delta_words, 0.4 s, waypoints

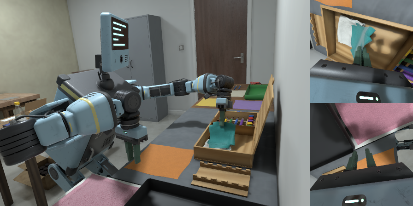R -108 364 670, -1 100 0, -76 -1 65, 24. L 296 390 988, -18 92 -35, 43 39 81, 2. Base. Camera 495, -2 25 97, 100 9 0

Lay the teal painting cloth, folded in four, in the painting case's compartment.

R right 0 L right 15 down 23 away 28 tipnear 3 tipleft 1 close 2 B500500500
